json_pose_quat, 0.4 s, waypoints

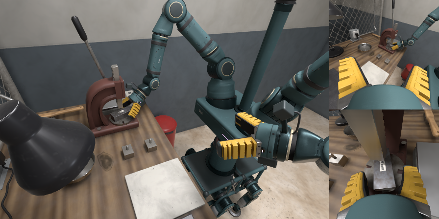R 575 -210 66, 79 26 -56, 31 -95 0, 69. L 430 280 316, 49 -83 -27, -86 -50 0, 87. Camera 699 489 597, -35 -72 -60, -91 41 5
{"right": {"position": [0.575, -0.210, 0.066], "rotation": [0.073, -0.872, -0.139, -0.464], "gripper": 0.069}, "left": {"position": [0.430, 0.280, 0.316], "rotation": [0.300, 0.690, -0.397, 0.525], "gripper": 0.087}}

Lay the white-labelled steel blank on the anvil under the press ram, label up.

{"right": {"position": [0.524, -0.226, 0.086], "gripper": 0.068}}
